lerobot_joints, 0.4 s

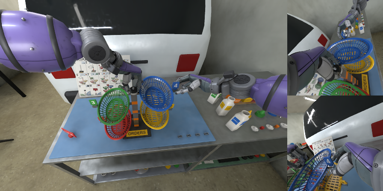R joints 96 76 -96 105 148 -19 -2, 498 -201 1067, 1 87 -50, 100 -1 1, 24, tips 15 27 125, 24 66 125, 6 66 125, -10 40 66. L joints 125 33 -107 104 90 -44 20, 493 -4 1090, 0 1 -100, -59 81 0, 23, tips 17 -27 124, 25 -64 126, 7 -66 125, -11 -42 56. Torso joints 491. Base. Head -6 44. Camera 135 -9 1388, 72 -8 -69, -11 -99 0
{"right_j1.pos": 96.0, "right_j2.pos": 76.4, "right_j3.pos": -96.4, "right_j4.pos": 105.2, "right_j5.pos": 148.0, "right_j6.pos": -18.6, "right_j7.pos": -1.6, "right_grip.pos": 25, "right_thumb_x.pos": 14.6, "right_thumb_y.pos": 27.2, "right_thumb_z.pos": 124.8, "right_index_x.pos": 24.1, "right_index_y.pos": 65.9, "right_index_z.pos": 125.1, "right_middle_x.pos": 6.1, "right_middle_y.pos": 66.1, "right_middle_z.pos": 125.3, "right_ring_x.pos": -9.9, "right_ring_y.pos": 40.3, "right_ring_z.pos": 65.6, "left_j1.pos": 124.7, "left_j2.pos": 33.1, "left_j3.pos": -107.3, "left_j4.pos": 103.9, "left_j5.pos": 90.0, "left_j6.pos": -43.9, "left_j7.pos": 19.7, "left_grip.pos": 24, "left_thumb_x.pos": 16.5, "left_thumb_y.pos": -26.7, "left_thumb_z.pos": 124.2, "left_index_x.pos": 24.8, "left_index_y.pos": -64.2, "left_index_z.pos": 125.7, "left_middle_x.pos": 6.5, "left_middle_y.pos": -65.5, "left_middle_z.pos": 124.8, "left_ring_x.pos": -10.7, "left_ring_y.pos": -42.4, "left_ring_z.pos": 56.1, "t1.pos": 490.7, "forward.pos": 0.0, "left.pos": 0.0, "turn_left.pos": 0.0, "pan.pos": -6.2, "tilt.pos": 43.6}

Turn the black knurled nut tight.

{"right_j1.pos": 96.0, "right_j2.pos": 76.5, "right_j3.pos": -96.5, "right_j4.pos": 105.3, "right_j5.pos": 148.0, "right_j6.pos": -18.6, "right_j7.pos": -1.6, "right_grip.pos": 24, "right_thumb_x.pos": 14.6, "right_thumb_y.pos": 27.3, "right_thumb_z.pos": 124.8, "right_index_x.pos": 24.1, "right_index_y.pos": 65.9, "right_index_z.pos": 125.0, "right_middle_x.pos": 6.1, "right_middle_y.pos": 65.4, "right_middle_z.pos": 125.3, "right_ring_x.pos": -9.9, "right_ring_y.pos": 40.3, "right_ring_z.pos": 65.7, "left_j1.pos": 112.8, "left_j2.pos": 32.9, "left_j3.pos": -92.6, "left_j4.pos": 93.1, "left_j5.pos": 107.2, "left_j6.pos": -54.5, "left_j7.pos": -21.9, "left_grip.pos": 9, "left_thumb_x.pos": 16.1, "left_thumb_y.pos": -49.4, "left_thumb_z.pos": 117.2, "left_index_x.pos": 21.7, "left_index_y.pos": -50.9, "left_index_z.pos": 121.2, "left_middle_x.pos": 6.2, "left_middle_y.pos": -55.8, "left_middle_z.pos": 120.8, "left_ring_x.pos": -10.4, "left_ring_y.pos": -43.2, "left_ring_z.pos": 55.3, "t1.pos": 490.6, "forward.pos": 0.0, "left.pos": 0.0, "turn_left.pos": 0.0, "pan.pos": -6.3, "tilt.pos": 43.5}
